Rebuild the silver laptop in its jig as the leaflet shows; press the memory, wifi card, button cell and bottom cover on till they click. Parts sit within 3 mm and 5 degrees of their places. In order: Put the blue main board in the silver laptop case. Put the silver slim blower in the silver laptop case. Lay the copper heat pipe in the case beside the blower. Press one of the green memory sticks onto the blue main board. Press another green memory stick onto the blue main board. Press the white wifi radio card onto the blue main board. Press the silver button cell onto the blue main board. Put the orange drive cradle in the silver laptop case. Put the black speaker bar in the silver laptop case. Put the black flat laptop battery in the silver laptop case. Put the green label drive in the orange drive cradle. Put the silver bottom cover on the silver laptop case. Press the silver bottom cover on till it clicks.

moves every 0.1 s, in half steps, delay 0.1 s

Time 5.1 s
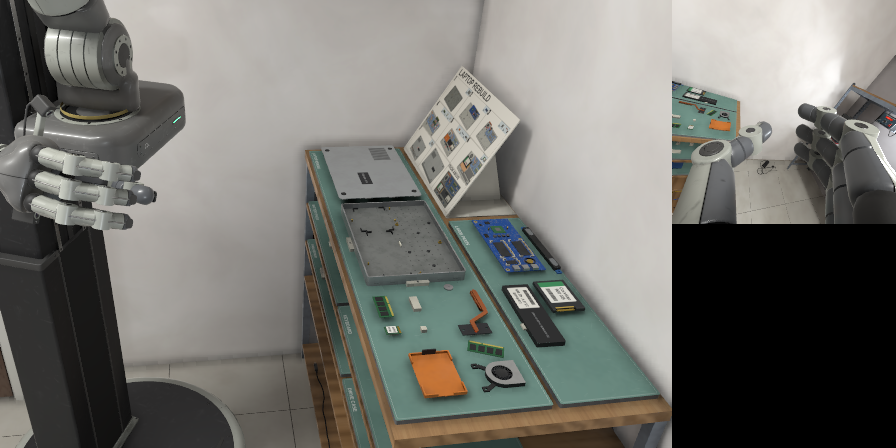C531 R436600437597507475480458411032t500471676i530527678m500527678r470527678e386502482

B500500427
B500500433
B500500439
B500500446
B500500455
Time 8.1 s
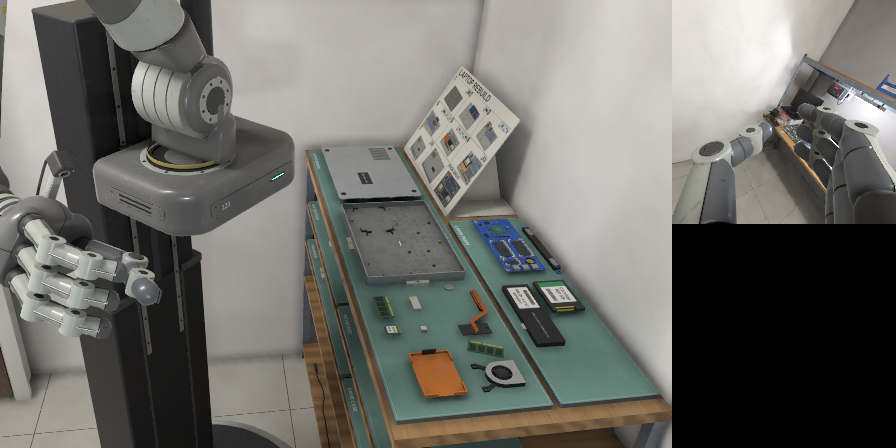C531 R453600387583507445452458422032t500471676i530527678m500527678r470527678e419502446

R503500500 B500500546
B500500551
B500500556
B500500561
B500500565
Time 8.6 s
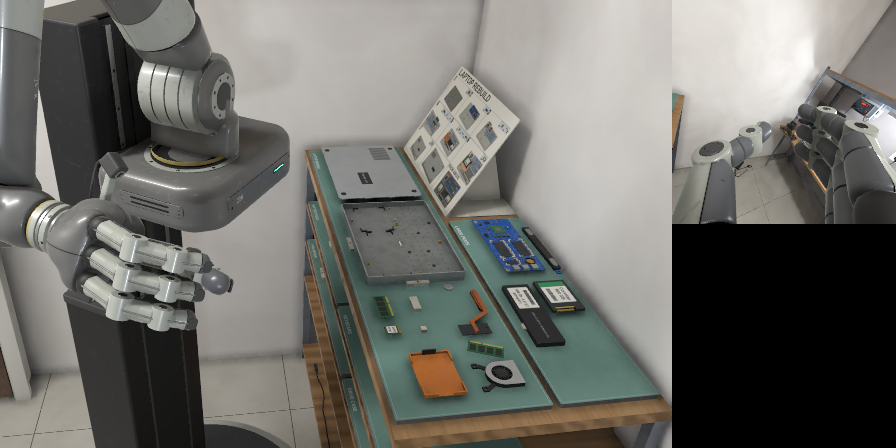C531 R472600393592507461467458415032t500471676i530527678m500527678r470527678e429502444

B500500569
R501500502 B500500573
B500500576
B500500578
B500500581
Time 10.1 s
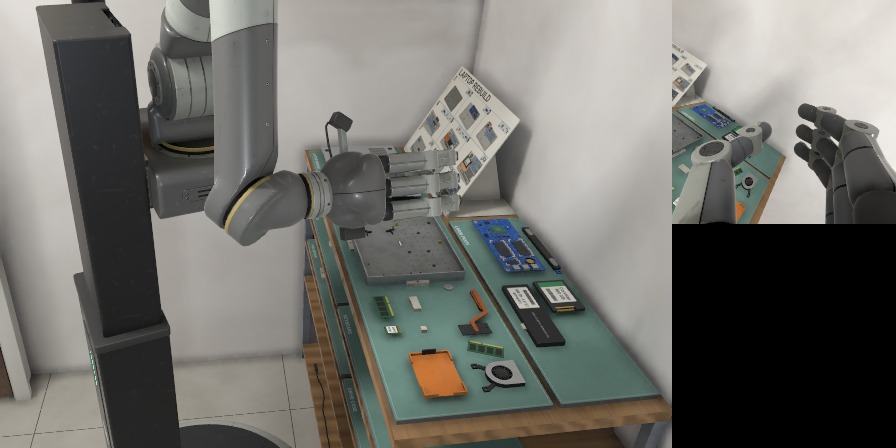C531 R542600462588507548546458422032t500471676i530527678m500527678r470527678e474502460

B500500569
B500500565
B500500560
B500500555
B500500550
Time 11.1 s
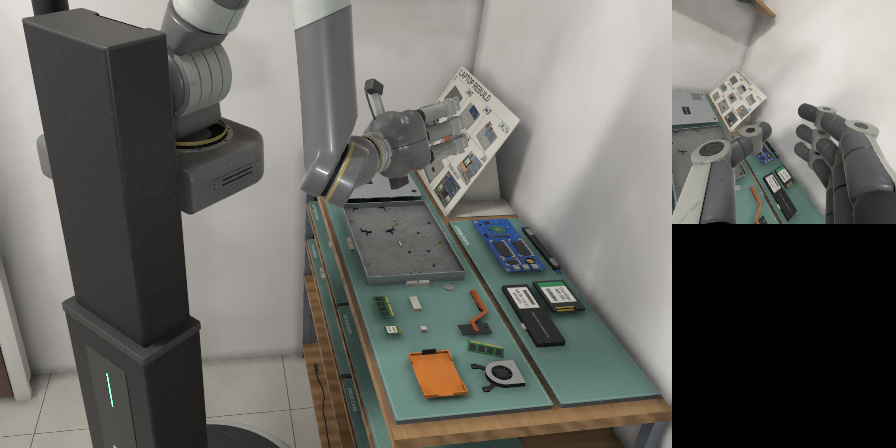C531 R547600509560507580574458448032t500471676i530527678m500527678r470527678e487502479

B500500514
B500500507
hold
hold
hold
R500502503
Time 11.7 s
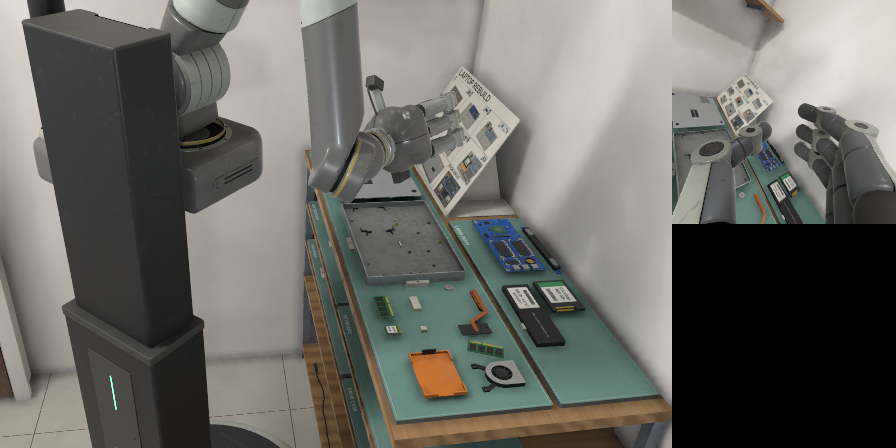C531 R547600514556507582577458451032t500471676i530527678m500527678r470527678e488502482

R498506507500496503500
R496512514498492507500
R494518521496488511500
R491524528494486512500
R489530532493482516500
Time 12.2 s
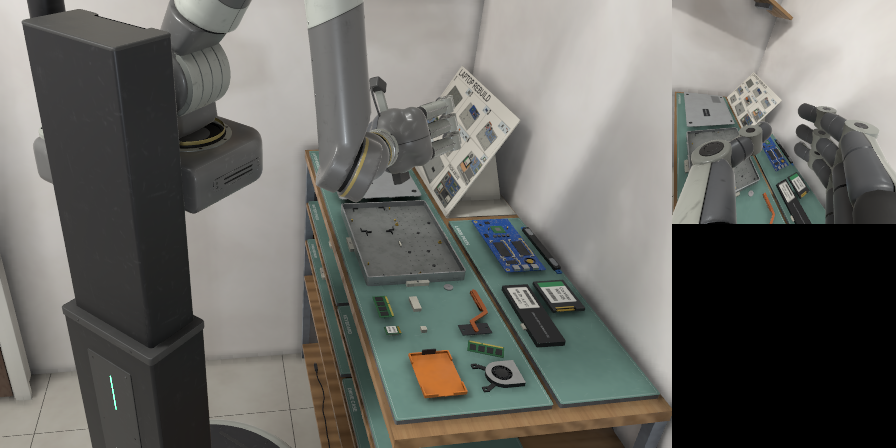C531 R546604518550512586582462457032t500471676i530527678m500527678r470527678e489502483

R486536534491480520500e513504513
R484542538489478522500e514504514
R482548538485476523500e518504522
R480554536480474523500e520504528
R479556535477474526500e519504531
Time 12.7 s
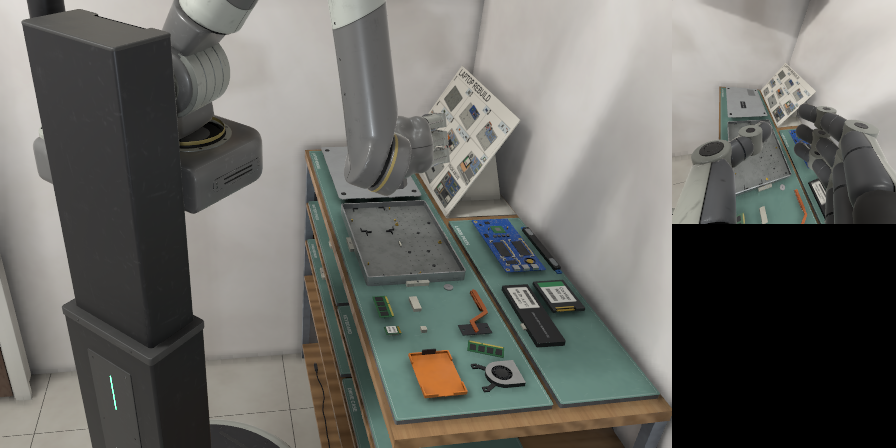C531 R541616528528529592595476479032t500471676i530527678m500527678r470527678e494504487

R479560532473474527500e519504533
R482562525469476525500e519504536
R487564518466478525500e520506541
R493566516464478522500e518506545
R500566513460480517500e518506547
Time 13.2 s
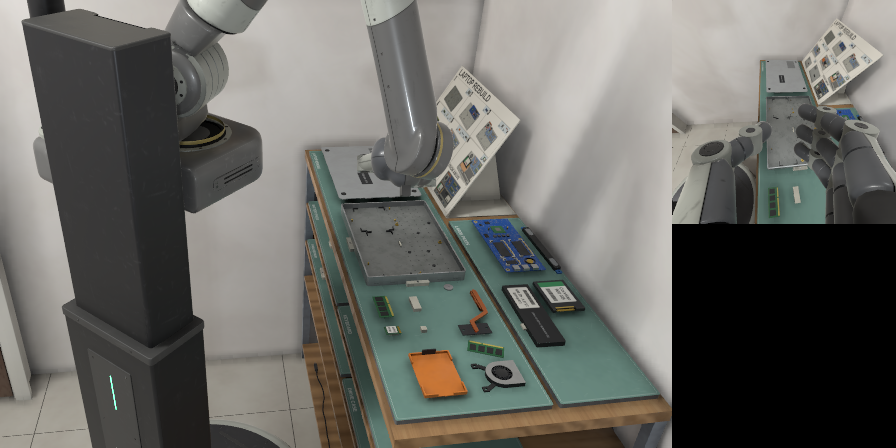C531 R536634535496555583600499505032t500471676i530527678m500527678r470527678e500506496

R508562507456484512500e515504550
R518558503455486508500e513504551
R528554506456488502500e511506552
R540548509458492495500e508506555
R550542514460494491500e505506555
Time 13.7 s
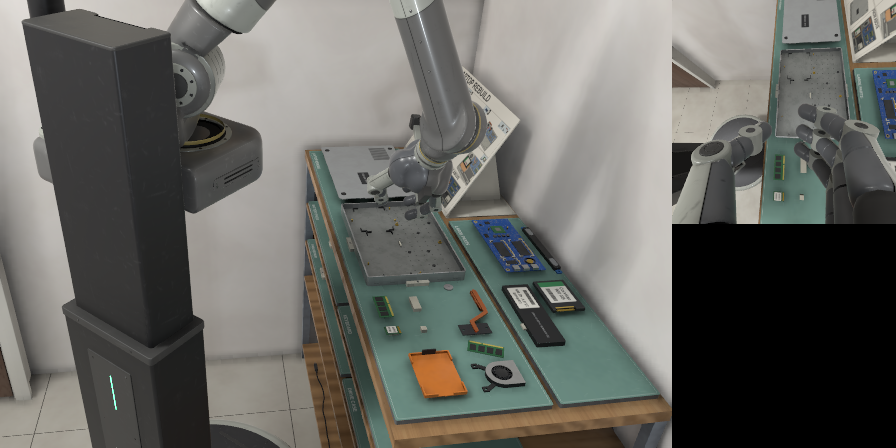C531 R540651536480582554598513517032t500471676i530527678m500527678r470527678e506508509

R556534519462494487500e503506554
R564528525465496482500e501506556
R568522533470498478500e500506554
R569514542474500477500e497506551
R570506549480500475500e493506549
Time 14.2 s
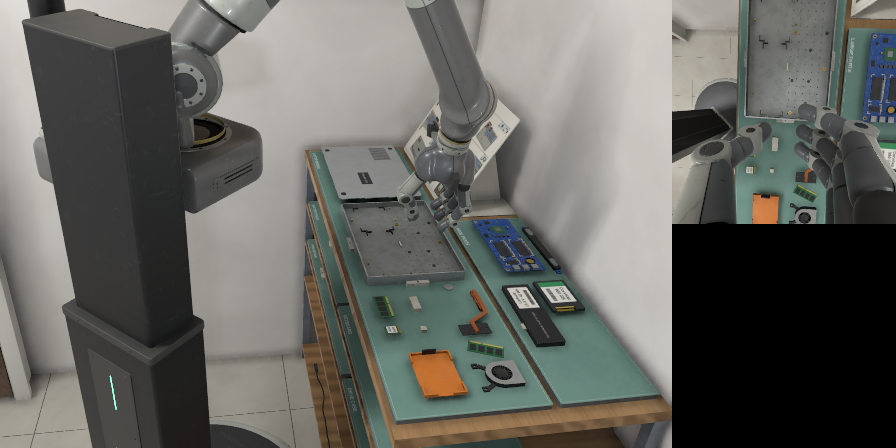C531 R557660542491596525598505517032t500471676i530527678m500527678r470527678e508511523

R567500554483500473500e492504548
R562496558487500472500e491504543
R557492562493500475500e491504540
R550490562497500477500e490506536
R545488562498500476500e489504532
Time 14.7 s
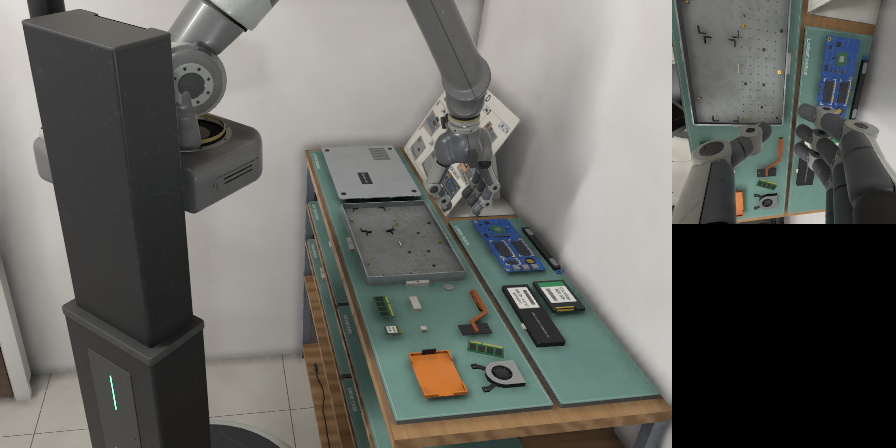C531 R576659557514598513597484518032t500471676i530527678m500527678r470527678e507513536

R536488558499500480500e491502528
R530486553502500483500e493502523
R524490542502500486500e494502518
R516492533501500489500
R510494525502500493500
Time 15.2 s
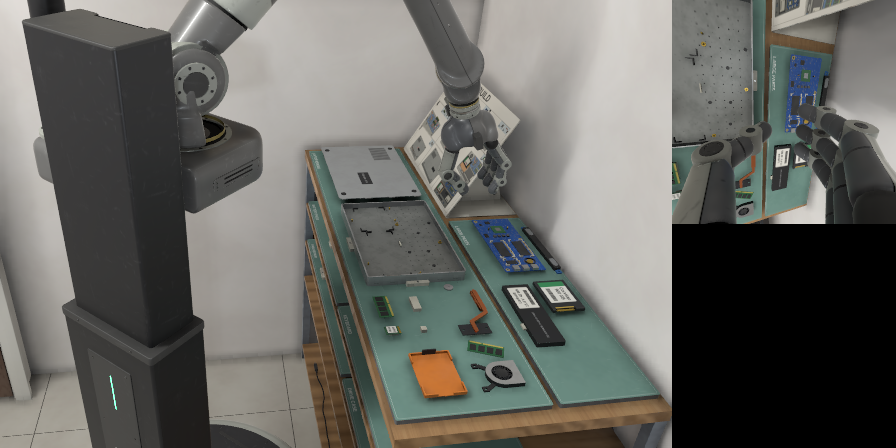C531 R585656572529595513593469518032t500471676i530527678m500527678r470527678e505515543

R506496513502500496500
hold
hold
hold
hold
R518520501496500508500
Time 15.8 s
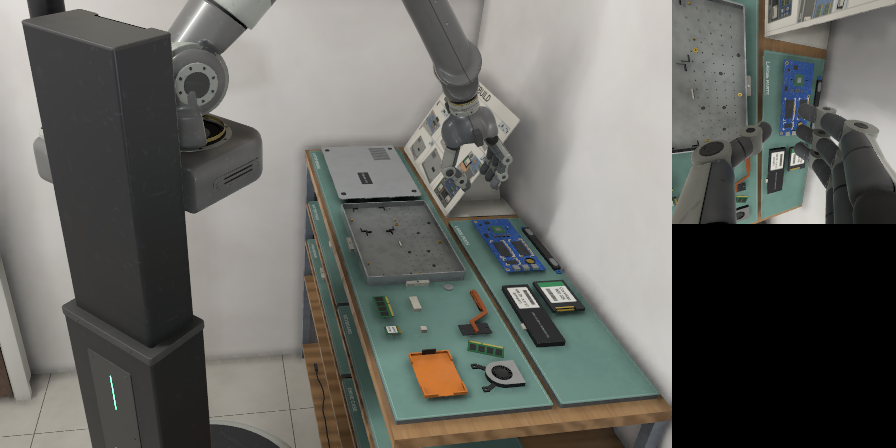C531 R586656574532594514592466518032t500471676i530527678m500527678r470527678e504515544

R538544500494502515500
R553564499493502513500
R557574498495502507500
R553578496501504494500
R547576495506504485500
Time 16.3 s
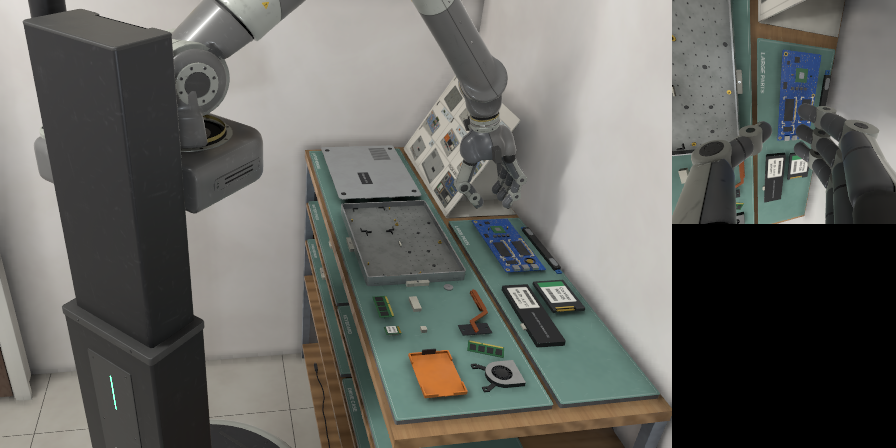C531 R596668574523597509595476518032t500471676i530527678m500527678r470527678e515529549

R536562497508502481500
R526544497506502482500
R512522498503500487500
R503506500502500493500
hold
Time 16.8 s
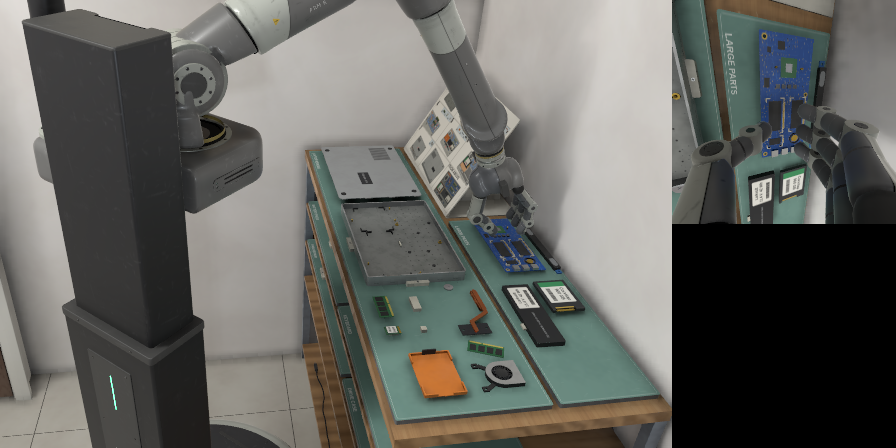C531 R605683573535593512592464515032t500471676i530527678m500527678r470527678e523541548

hold
R501506502496500508500
R504514502494500515500
R505520503492500519500
R507520502492500522500
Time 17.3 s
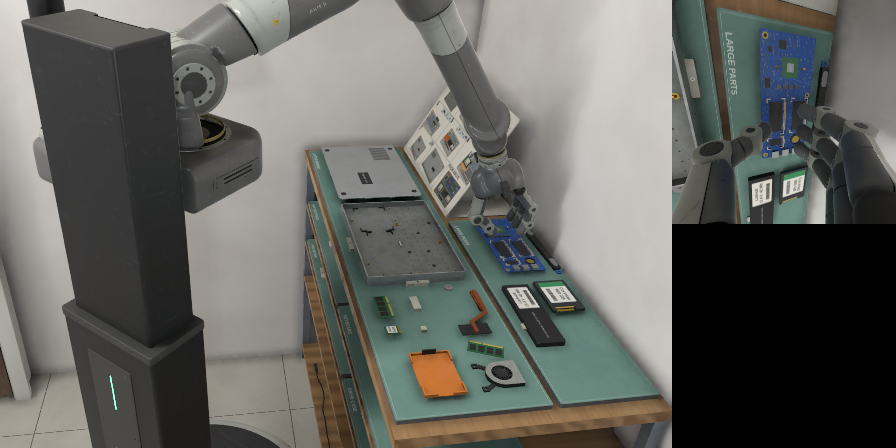C531 R606685573531595511593468515032t500471676i530527678m500527678r470527678e524543549

R507520502492500522500
R507520502492500519500
R507522502492500519500
R506524501492500519500
R503526500496500514500
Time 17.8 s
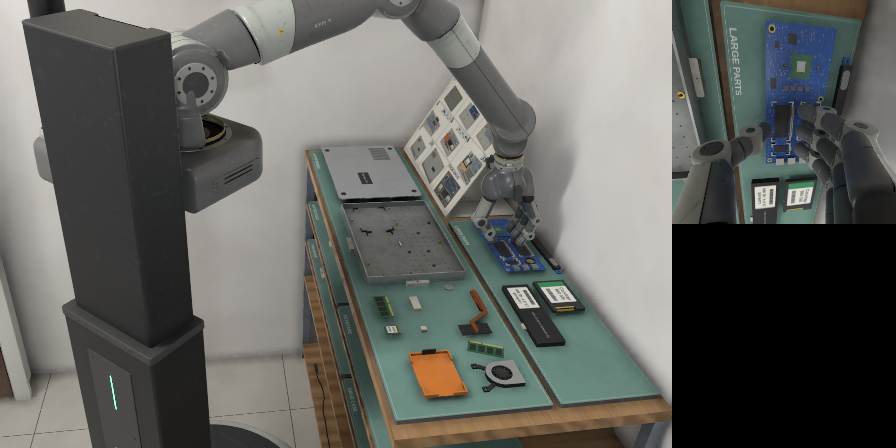C531 R607690574511599503598488517032t500471676i530527678m500527678r470527678e527557554

R501526502
R500516500
R500504500500500500500
hold
hold
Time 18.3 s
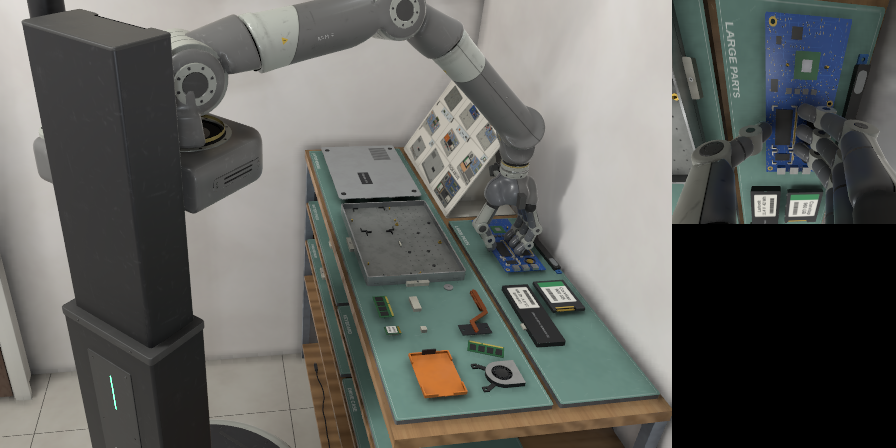C531 R607695574505600501598495517032t500471676i530526678m500527678r470526678e529565554

Rt500505500i500495500m500495500r500496500
Rm500494500r500495500
Rt500506500i500495500r500495500
Rt500506500i500495500m500494500r500495500
Rt500505500i500495500m500494500r500495500
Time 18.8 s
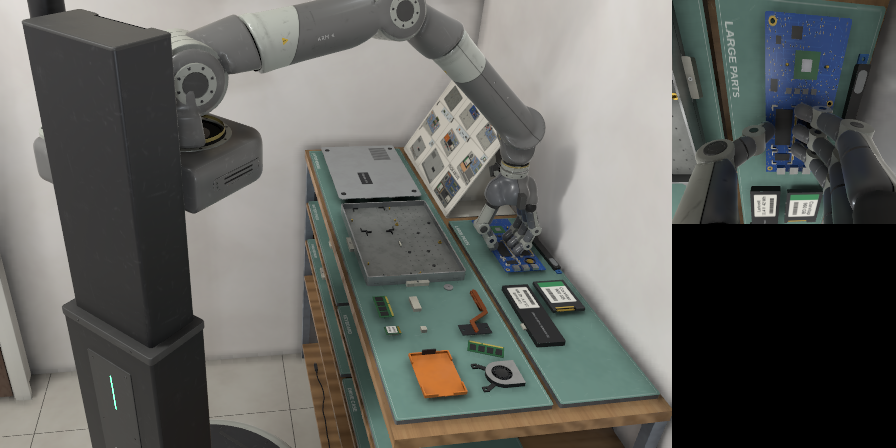C531 R607695574505600501598495517022t500476676i530521678m500521678r470521678e529565554

Rt500501500i500495500m500494500r500495500
Rt500503499i500499499m500498499r500499499
R497502500t500507497i500497498m500497498r500497498
Rt500512496i500495498m500495498r500496498
Rt500515495i500493498m500493498r500494498
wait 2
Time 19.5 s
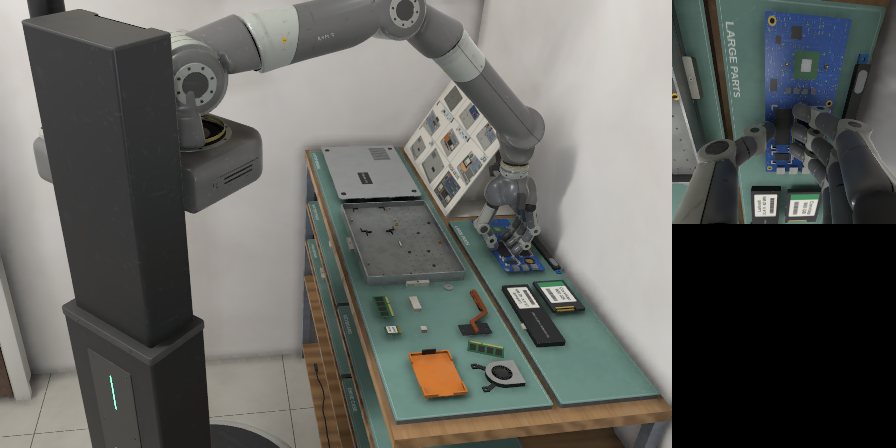C531 R607695574505600501598495517020t500476677i530520678m500520679r470520678e529564554

R500486500
R497472500500500500500
R479458496502500493500
R458452493507500487500
R438460491509500482500
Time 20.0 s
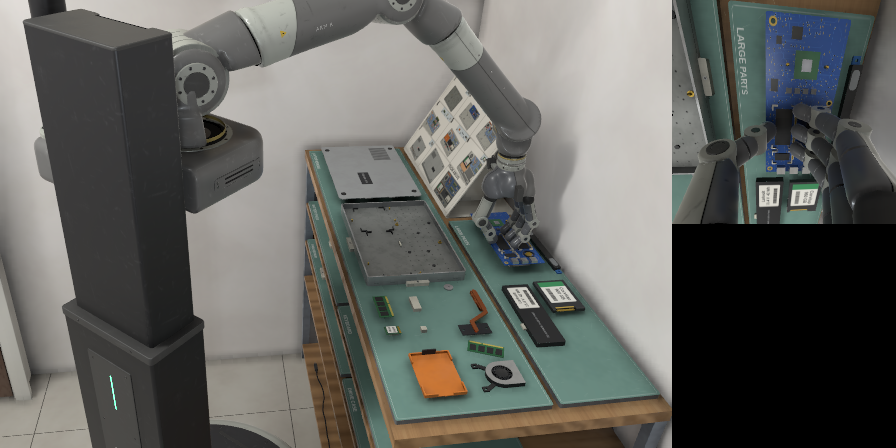C531 R604689573509600503598491517019t500477677i530520679m500520679r470520678e527557554

R426472488509500482500
R415482487507500484500
R408486484505500491500
R399492483500500500500
R399500483496500511500
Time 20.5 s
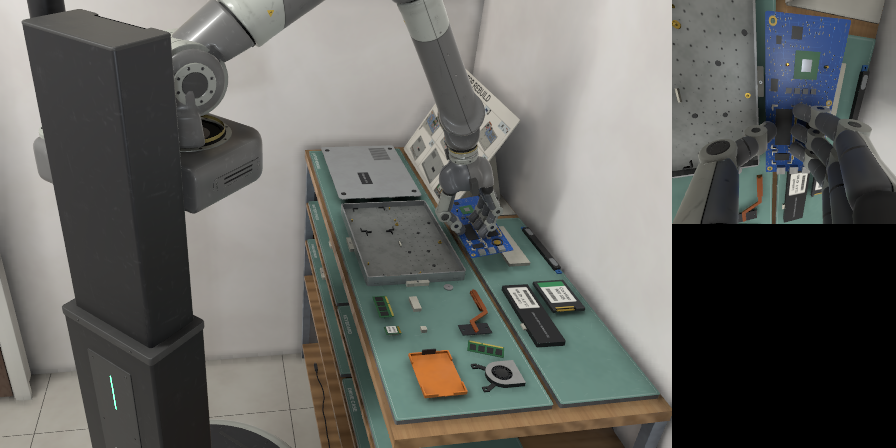C531 R582683570522597510596476516019t500478676i530520679m500520679r470520678e518533549

R402510487492500519500
R409518486489500524500
R426528488488500523500
R457538494491498515500
R486538498
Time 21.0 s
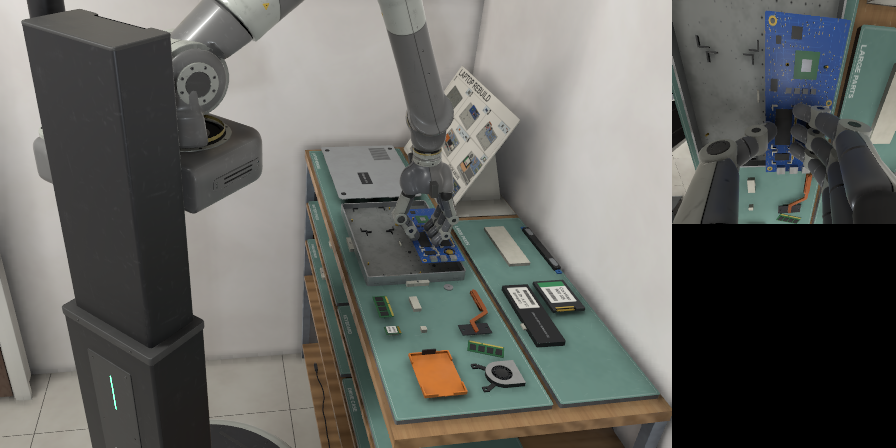C531 R558687566507600502598493517018t500478676i530520679m500520679r470520678e512528553

R500522500500500503500
hold
hold
hold
R502504499501500494500
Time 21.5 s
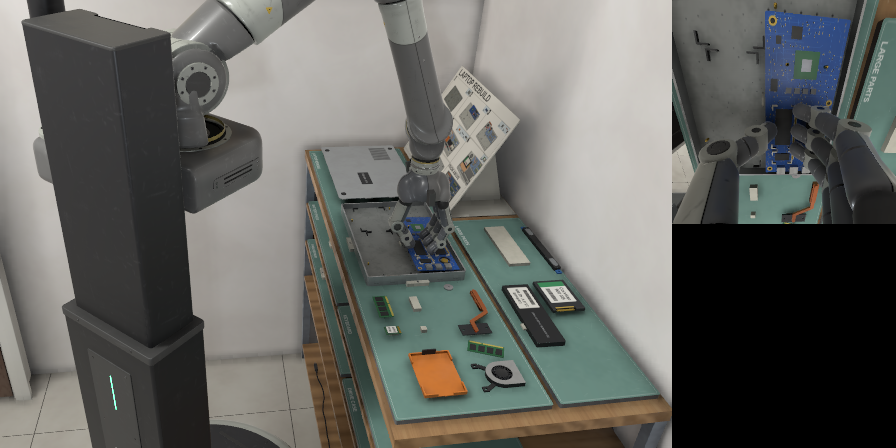C531 R557691566505600501598495517018t500478676i530520679m500520679r470520678e514532555

R502510499501500492500
R499514498
R500514500
R500510500
R500502500
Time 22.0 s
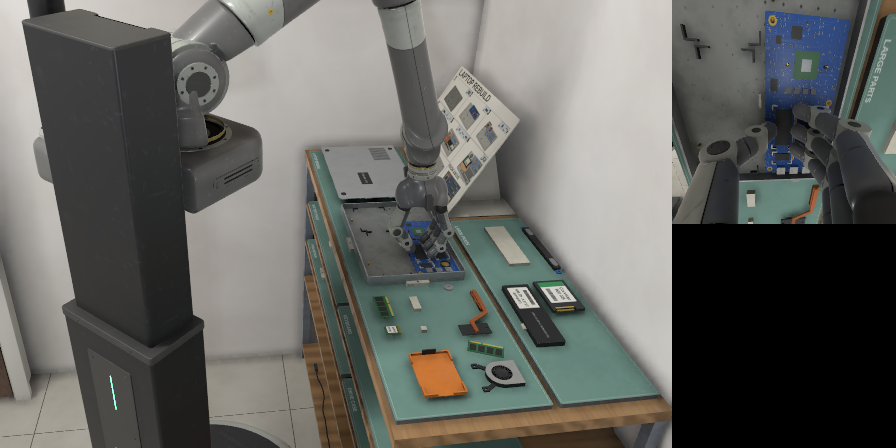C531 R558695566508600502598492517018t500478676i530520679m500520679r470520678e515534555

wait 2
Rt500510496i500494498m500494498r500494498
Rt500503498i500499499m500499499r500499499
Rt500496499i500505499m500505499r500505499
Rt500493500i500507500m500507500r500507500
R500500500t500492500i500507500m500507500r500507500
Rt500492500i500504500m500504500r500504500
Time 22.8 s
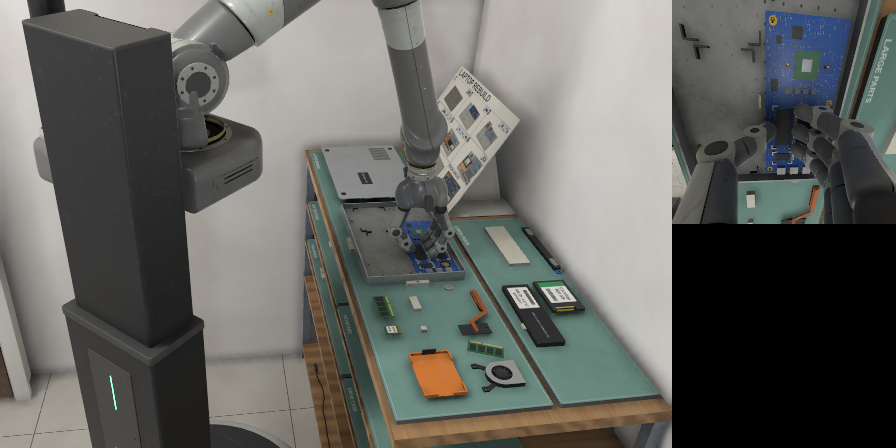C531 R558695566508600502598491517023t500476675i530523678m500523678r470523678e515534555

Rt500494500r500501500
Rt500496500
Rt500499500
Rt500502500
R500492500
R500478500
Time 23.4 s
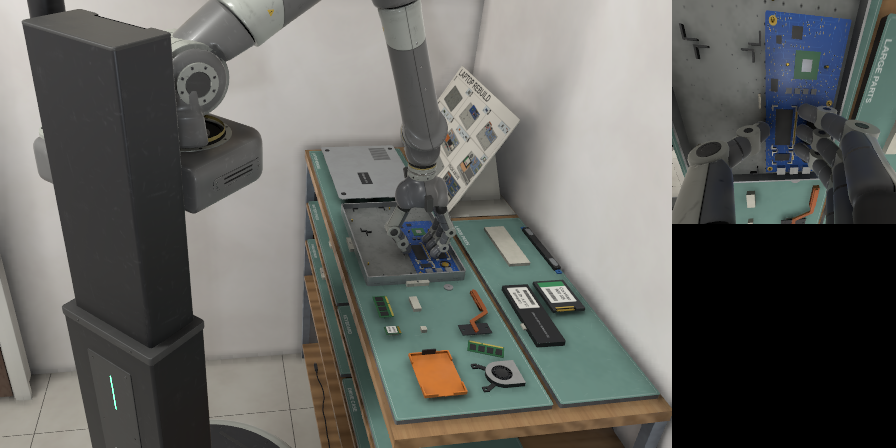C531 R558695566508600502598492517034t500469676i530527678m500527678r470526678e515534555

R500470500
R500472500
R500480500
hold
hold
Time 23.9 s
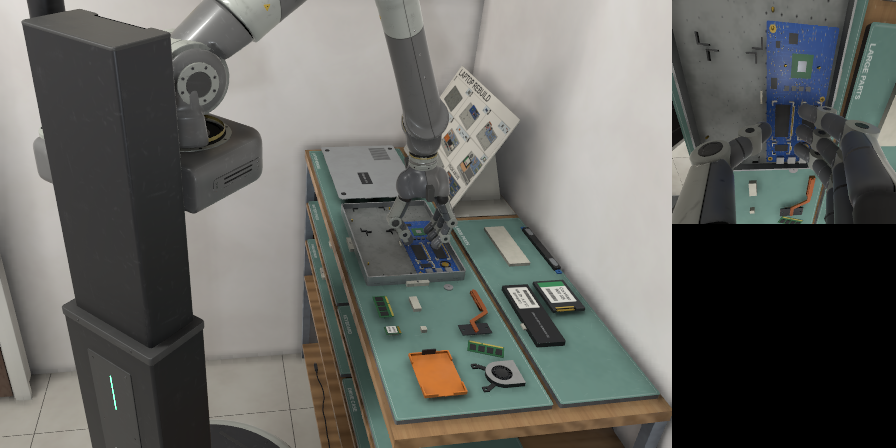C531 R558688566508600502598491517032t500471675i530527678m500527678r470526678e512529554

hold
Rt500492500i500515501m500508500r500515501
Ri500520503r500520503
Ri500520503r500520503
Ri500520501r500520501
Ri500520500r500520500
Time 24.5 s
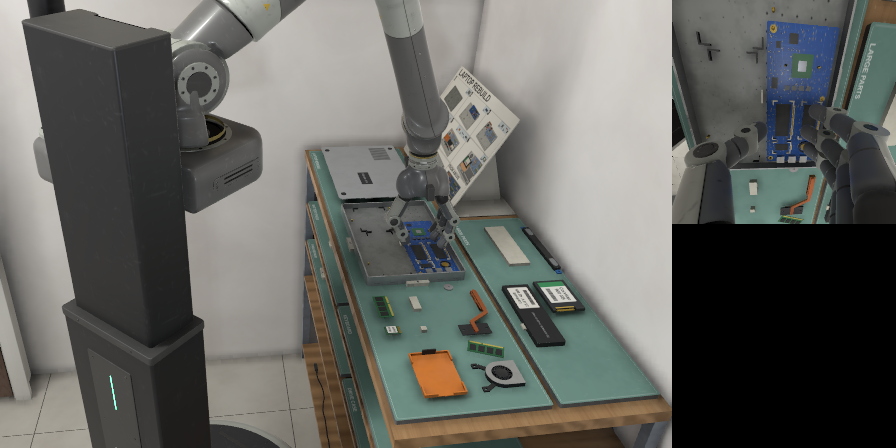C531 R558688566508600502598492517046t500465676i530544681m500534678r470544680e512529554

Ri500521499r500521499
Ri500521498r500521498
Ri500521496r500520496
Ri500520495r500520495
Ri500520494r500520494
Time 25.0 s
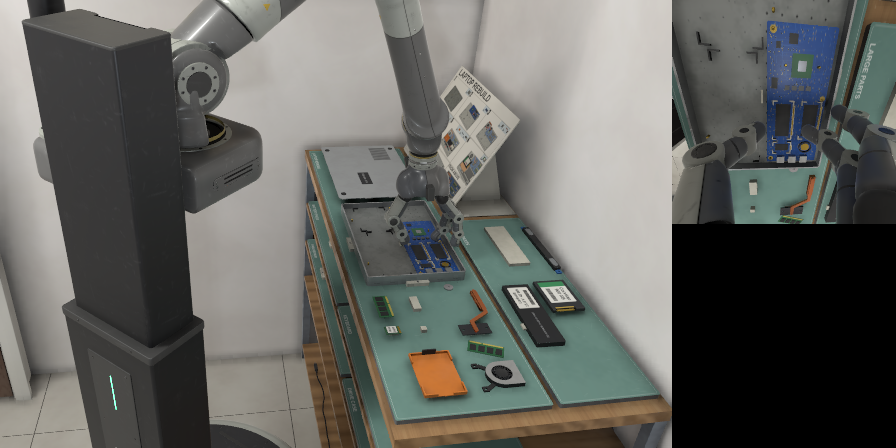C531 R558688566508600502598492517048t500463676i530574679m500535678r470574679e512529554

Ri500520493r500520493
Ri500519491r500518492
R502498496502498499500i500516493r500515494
R505494481499490496500i500512494r500511495
R510488461498482491500i500508496r500508496
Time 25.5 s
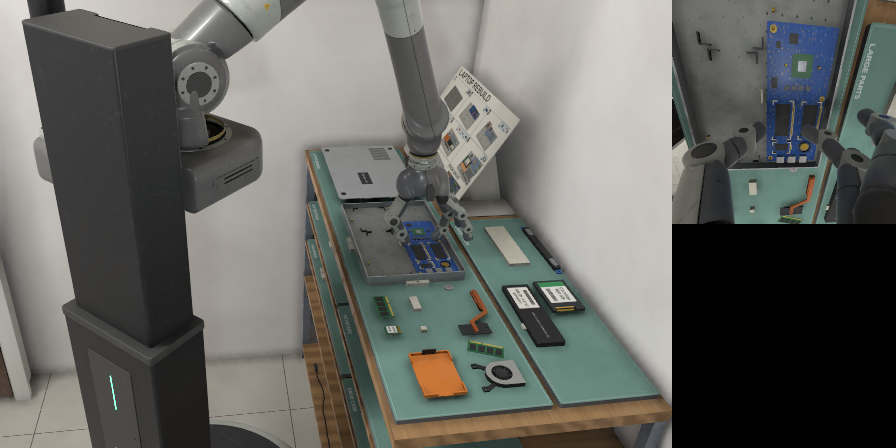C531 R558688566509600502598491518048t500464675i530603669m500535678r470602669e512529554

R514484447497476487500i500508496r500508496
R517484438496472485500
R517482435496470485500i500506497r500505497
R517482432496470485500i500506496r500505497
R517482432496470485500i500506496r500505497
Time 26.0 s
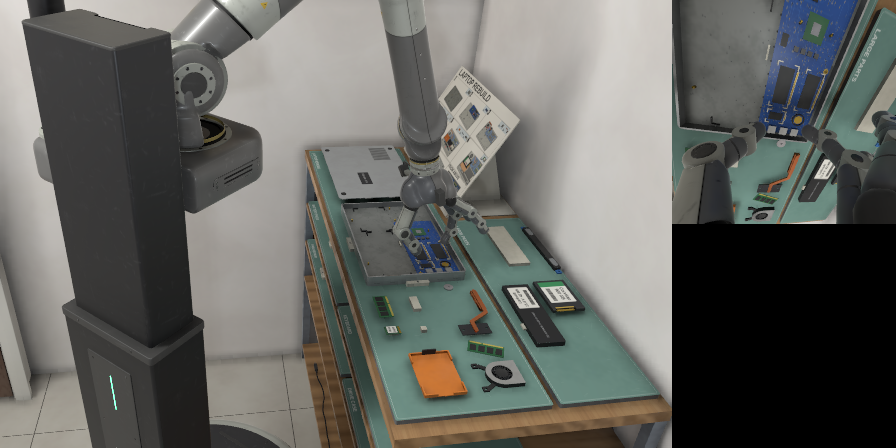C531 R562684551520598502589481540048t500463676i530616663m500535678r470613664e514524542

R517484432496470488500i500506496
R519486431492470491500i500505496r500504498
R520490430491470492500i500504496r500504497
R520492430489470493500r500504497
R520492430488470494500r500505496
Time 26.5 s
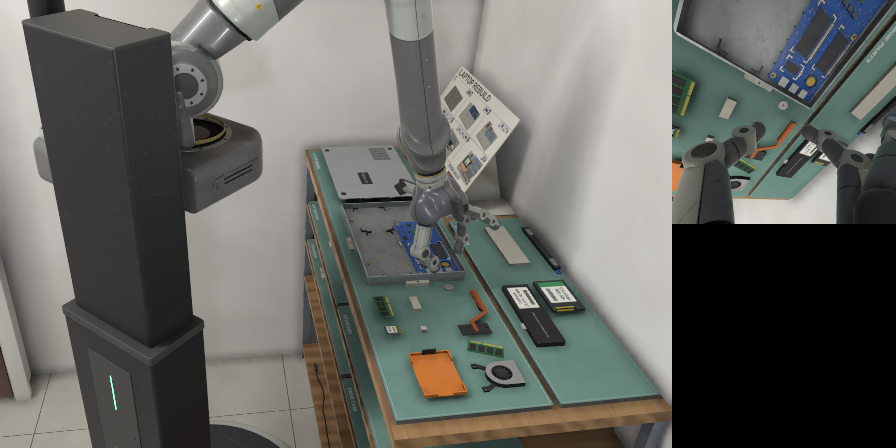C531 R567680532529596504571475566048t500463676i530624657m500535678r470621660e516520526

R520494430486470496500
R520496430486470498500i500501500r500503498
R520498430484470500500r500501499
R520500430484470500500
R520502430484470500500
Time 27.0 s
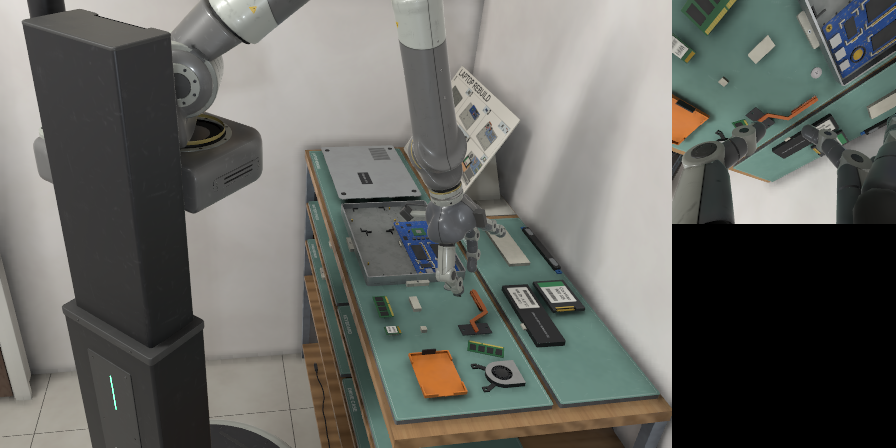C531 R573679513531595501547484587048t500463676i530627654m500535678r470626655e517520514

R522504431484470500500
R520508430486470501500
R520508430486470501500
R520510430486470501500
R520512430485470504500
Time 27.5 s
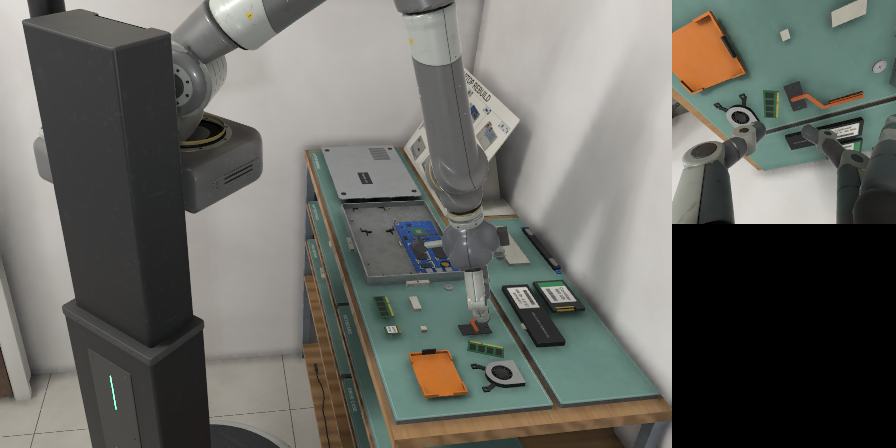C531 R579680493531595497519497598048t500463676i530626655m500535678r470626655e519523501

R522512431485472504500
R520510432487472503500
R516508446488476502500
R511506460493484501500
R506504482496492501500
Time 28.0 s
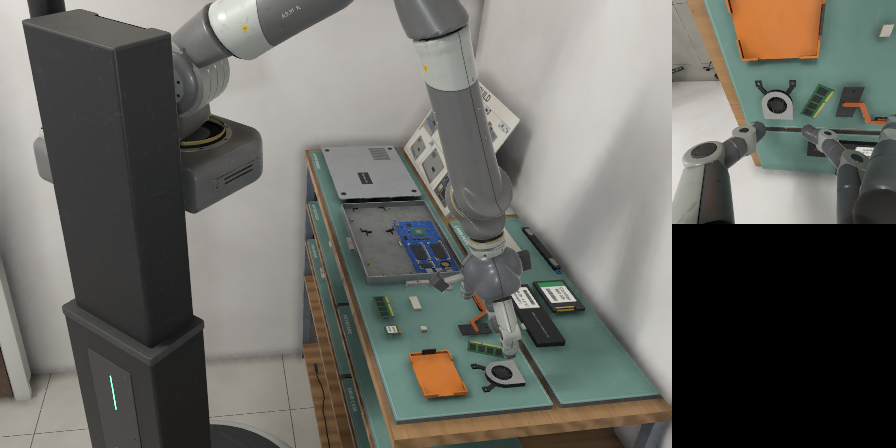C531 R584683475529595493492510599048t500463676i530626655m500535678r470626655e520529487

hold
hold
hold
hold
R502510499502498506500
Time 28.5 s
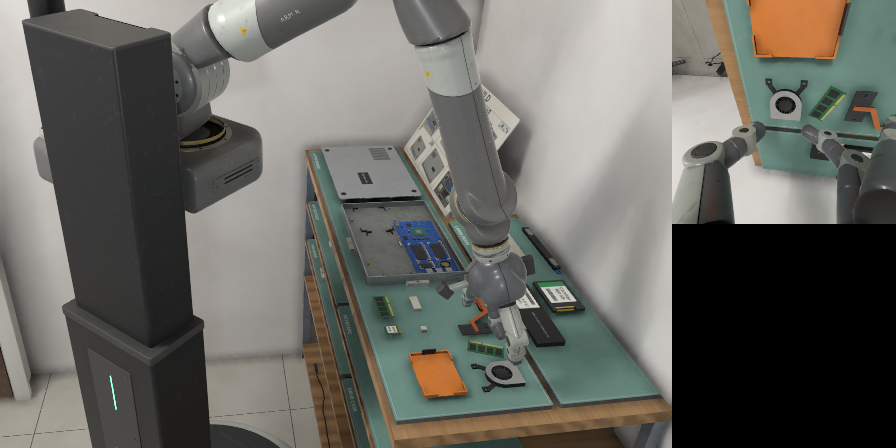C531 R585684473529595492488512599048t500463676i530626655m500535678r470626655e520530485

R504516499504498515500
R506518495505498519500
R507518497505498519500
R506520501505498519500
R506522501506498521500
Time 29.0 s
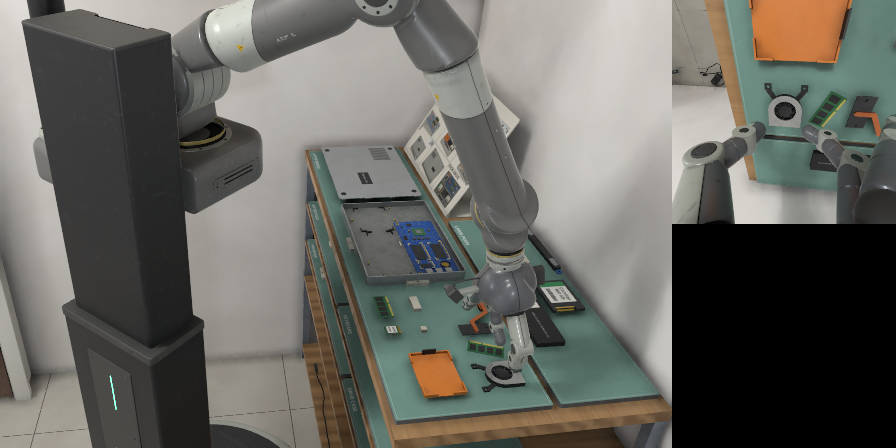C531 R586688472517598495485507599048t500463676i530626655m500535678r470626655e520537472

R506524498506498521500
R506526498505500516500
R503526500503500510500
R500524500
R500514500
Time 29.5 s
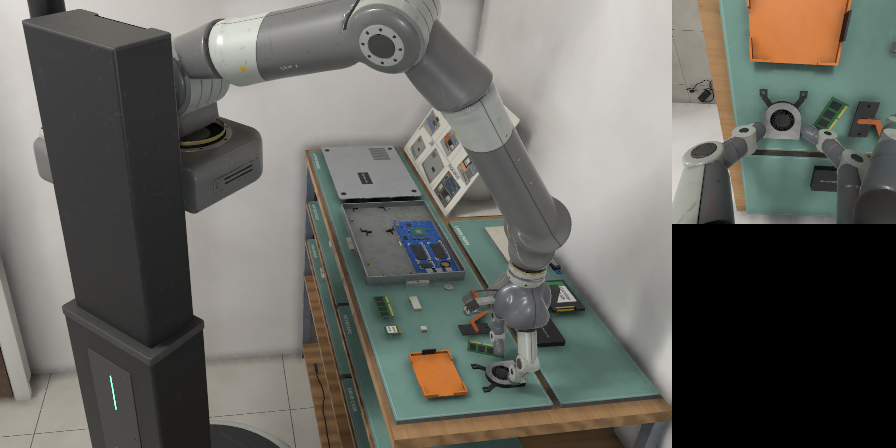C531 R587694472501600500484500599048t500463676i530626655m500535678r470626655e523549466

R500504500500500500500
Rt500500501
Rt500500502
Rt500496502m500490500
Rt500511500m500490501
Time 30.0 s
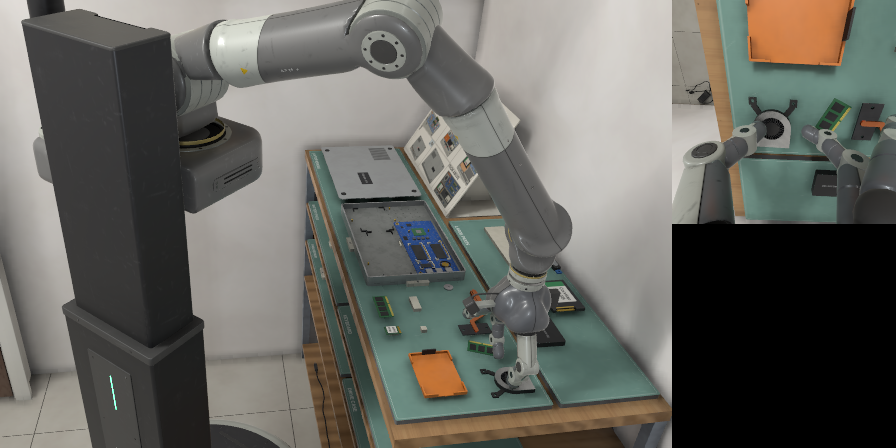C531 R587696472501600500484500599047t500464676i530626655m500534678r470626655e523551466

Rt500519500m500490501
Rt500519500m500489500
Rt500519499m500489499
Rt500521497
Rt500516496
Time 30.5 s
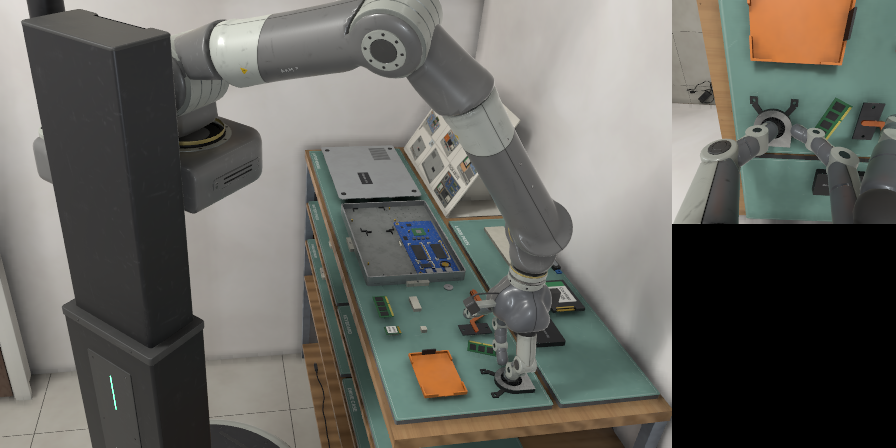C531 R587695472501600499484501599013t500482676i530626655m500518678r470626655e523550466

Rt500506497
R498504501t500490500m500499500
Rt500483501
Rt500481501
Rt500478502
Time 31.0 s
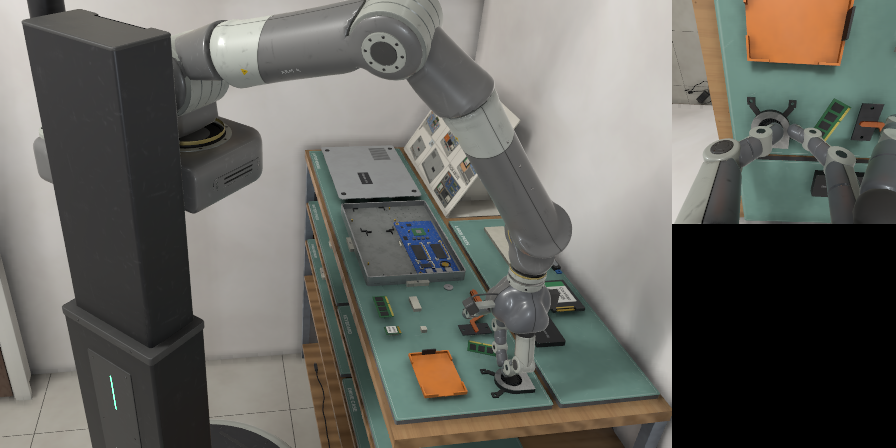C531 R587696472500600500483500599007t500484673i530626655m500515678r470626655e523551466

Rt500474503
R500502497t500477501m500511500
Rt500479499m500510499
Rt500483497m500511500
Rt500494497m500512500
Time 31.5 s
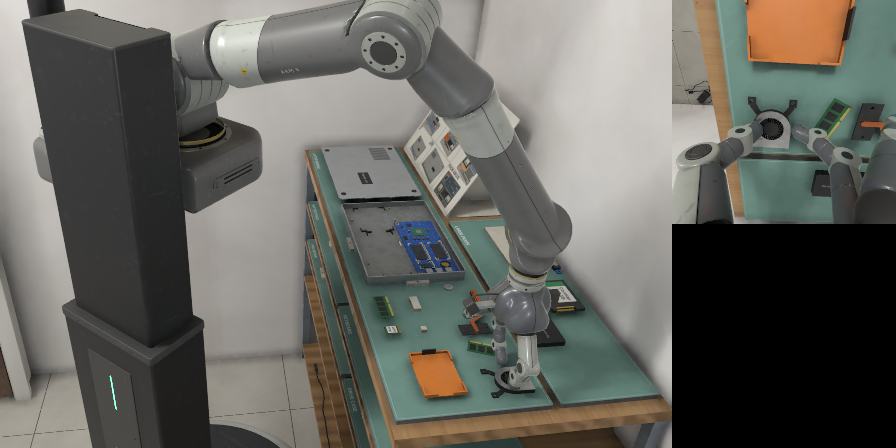C531 R587696472500600500484500599043t500457674i530626655m500523678r470626655e523551466

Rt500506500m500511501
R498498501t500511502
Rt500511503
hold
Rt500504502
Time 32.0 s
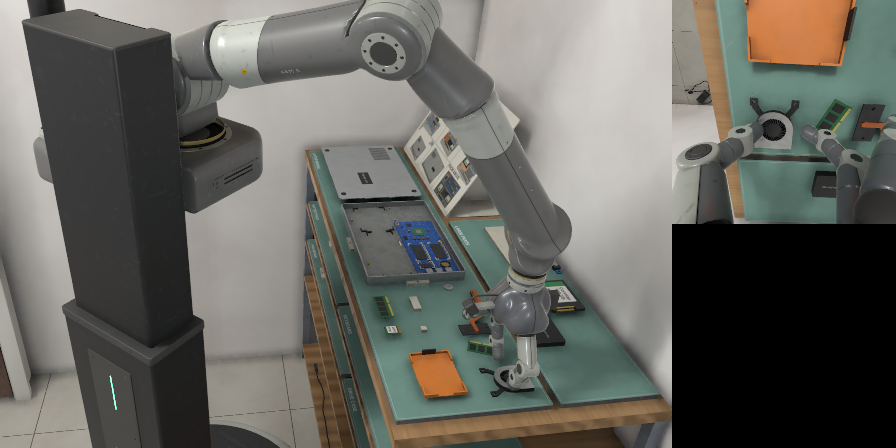C531 R587696472501600500484500599050t500461674i530626655m500534678r470626655e523551465

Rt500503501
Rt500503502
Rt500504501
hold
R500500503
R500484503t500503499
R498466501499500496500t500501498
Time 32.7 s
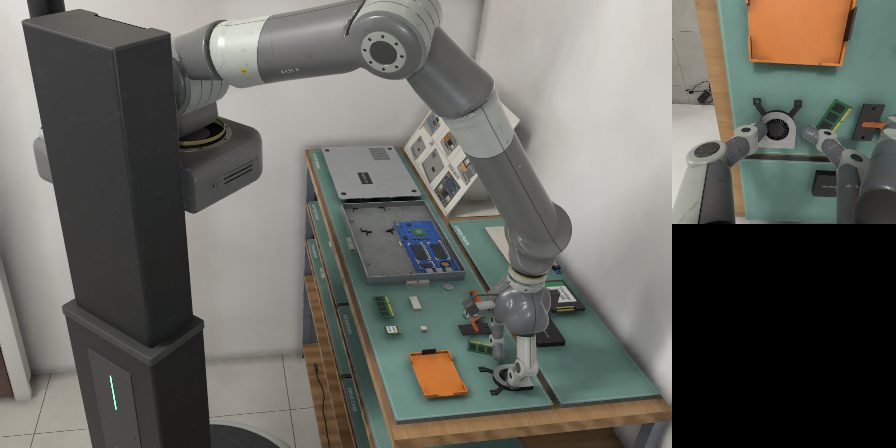C531 R587696472501600500484500599046t500465677i530626655m500534678r470626655e523551466

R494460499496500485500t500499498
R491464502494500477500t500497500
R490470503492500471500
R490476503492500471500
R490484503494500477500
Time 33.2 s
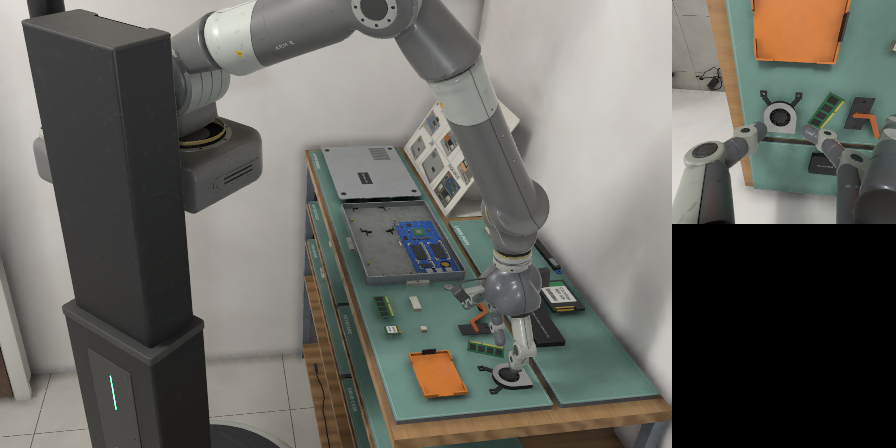C531 R586687472517599496484507598047t500464676i530626655m500534678r470626655e519537471

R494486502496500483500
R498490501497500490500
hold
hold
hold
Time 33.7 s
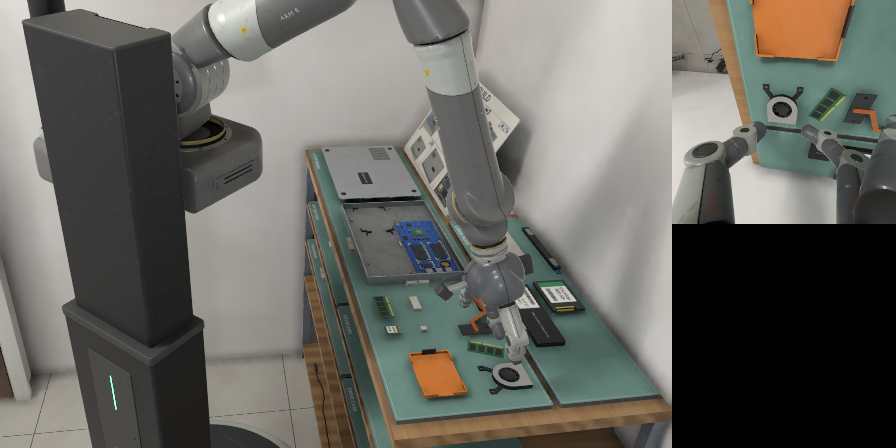C531 R584684473530595492486513598047t500464676i530626655m500534678r470626655e520529485

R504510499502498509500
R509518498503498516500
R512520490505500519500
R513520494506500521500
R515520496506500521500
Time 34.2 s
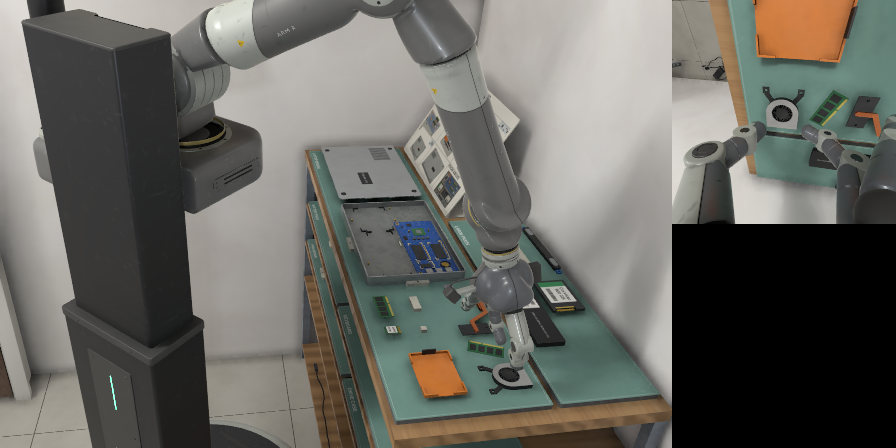C531 R586687472521598494484509598047t500464676i530626655m500534678r470626655e519535473

R515522496506500521500
R515524496506500521500
R512526498505500519500
R506528498
R502526499501500504500
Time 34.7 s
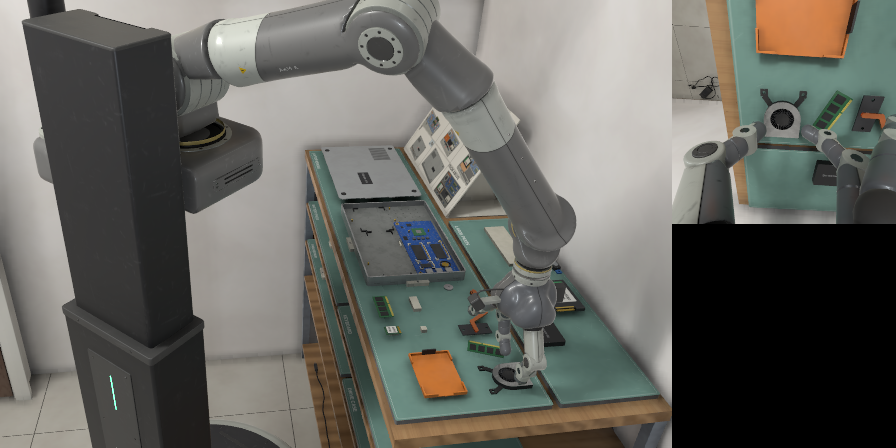C531 R589693471501600500483501598047t500464676i530626655m500534678r470626655e523550465

R500514500
hold
Rt500499500
hold
Rt500497500m500490500
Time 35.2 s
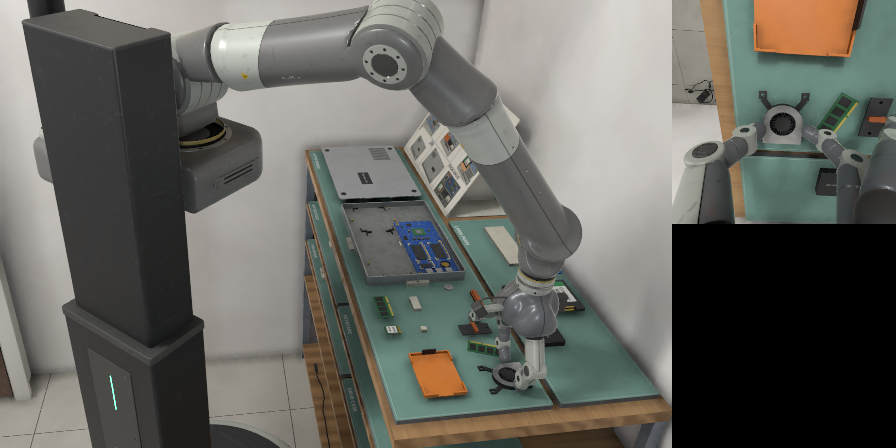C531 R589697471499600500483500598048t500463676i530626655m500534678r470626655e524554465

Rt500514500m500489501
Rt500520500m500489501
Rm500490501
Rt500513499m500488500
Rm500487499
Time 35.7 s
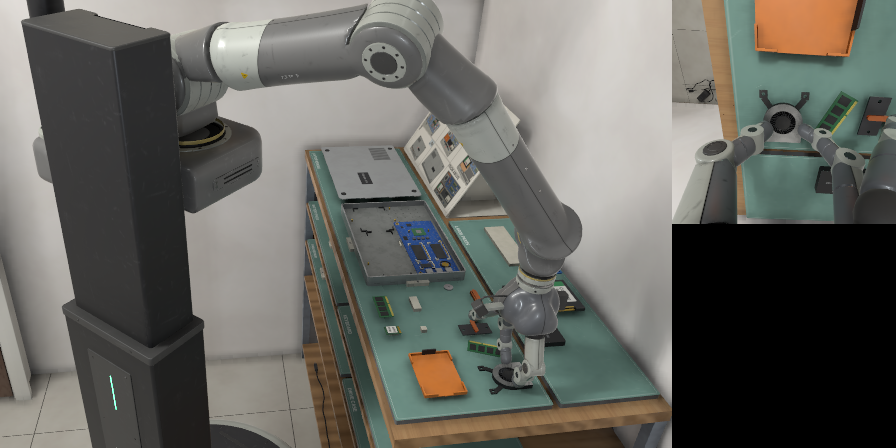C531 R590696471500600500483500598033t500473678i530626655m500530681r470626655e524553465

hold
hold
Rm500490498
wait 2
R498494501
R498478504499500498500e492480499
